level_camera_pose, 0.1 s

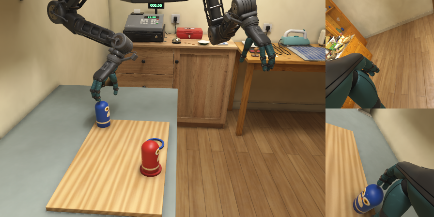R -229 454 979, 0 100 1, -72 0 -69, 70, tips 15 4 125, 24 89 126, 6 89 127, -10 41 66. L 350 301 949, 0 100 0, -52 0 85, 96, tips 15 12 123, 21 -106 124, 4 -106 125, -13 -107 122. Base. Camera 1405, 1 47 89, 100 -1 0
R443613495500600501428500431070t500500500i500500500m500500500r500500500 L587575487500600500448500585096t500500500i500500500m500500500r500500500 B500500500

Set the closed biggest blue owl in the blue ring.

R439618491500600501428500431071i500501500m500500499
